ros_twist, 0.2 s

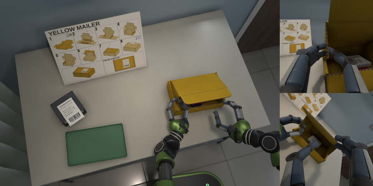R 436 -75 1019, 90 31 -30, 43 -61 66, 44, tips 0 -31 145, 12 30 147, -12 30 146. L 529 80 910, 99 -8 14, -6 -99 -14, 0, tips 0 8 145, 12 -8 145, -12 -6 146. Base. Camera 158 316 2144, 33 -6 -94, -14 -99 1

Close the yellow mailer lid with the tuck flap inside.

right_twist: {linear: {x: 0.033, y: 0.071, z: 0.147}, angular: {x: -0.83, y: 0.31, z: 0.19}}
right_gripper: {position: 0.044}
right_thumb: {thumb_x: 0.000, thumb_y: 0.000, thumb_z: 0.000}
right_index: {index_x: 0.000, index_y: 0.000, index_z: 0.000}
right_middle: {middle_x: 0.000, middle_y: 0.000, middle_z: 0.000}
left_twist: {linear: {x: 0.000, y: 0.000, z: 0.000}, angular: {x: 0.00, y: 0.00, z: 0.00}}
left_gripper: {position: 0.000}
left_thumb: {thumb_x: 0.000, thumb_y: 0.000, thumb_z: 0.000}
left_index: {index_x: 0.000, index_y: 0.000, index_z: 0.000}
left_middle: {middle_x: 0.000, middle_y: 0.000, middle_z: 0.000}
cmd_vel: {linear: {x: 0.000, y: 0.000}, angular: {z: 0.00}}
